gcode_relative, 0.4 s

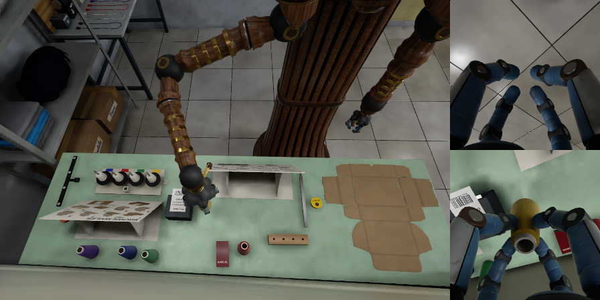R 569 -549 952, 0 0 -100, 90 43 0, 35, tips 0 -28 177, 28 0 177, 1 27 177, -27 0 177. L -177 441 426, 0 0 -100, 0 -100 0, 30, tips 0 24 178, 25 0 179, 0 -25 179, -25 0 179. Base. Camera 850 -383 1975, -46 -7 -89, -6 100 -5

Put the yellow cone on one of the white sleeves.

T1 G91 G1 X-39.0 Y-84.8 Z20.0 A-0.3 B0.2 C5.3 S19.9
T2 G91 G1 X0.0 Y0.0 Z0.0 A0.0 B0.0 C0.0 S30.2
